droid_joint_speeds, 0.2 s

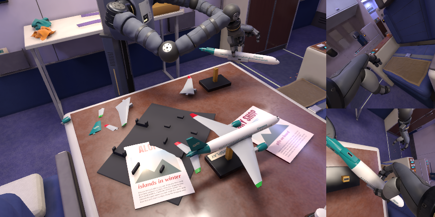R joints 67 20 -45 75 69 -93 -56, 626 -104 894, 24 -22 -95, -3 97 -23, 31, tips 15 21 124, 24 68 126, 6 67 125, -10 43 55, -22 42 50. L joints 60 47 -73 92 15 -55 77, 688 260 800, 37 0 -93, -91 -19 -37, 74, tips 15 -2 124, 23 -91 125, 6 -91 125, -10 -40 66, -21 -39 59. Torso joints 588. Base. Camera 707 -1246 1444, -31 72 -62, 94 34 -7

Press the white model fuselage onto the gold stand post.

[-0.17, 0.21, 0.19, 0.18, 0.45, -0.12, -0.63, 0.83, 0.000, 0.000, 0.000, 0.000, 0.000, 0.000, 0.000, 0.000, 0.000, 0.000, 0.000, 0.000, 0.000, 0.000, 0.000, -0.24, -0.09, 0.00, 0.46, -0.68, 0.05, 0.25, 0.24, 0.000, 0.000, 0.000, 0.000, 0.000, 0.000, 0.000, 0.000, 0.000, 0.000, 0.000, 0.000, 0.000, 0.000, 0.000, 0.002, 0.000, 0.000, 0.00]
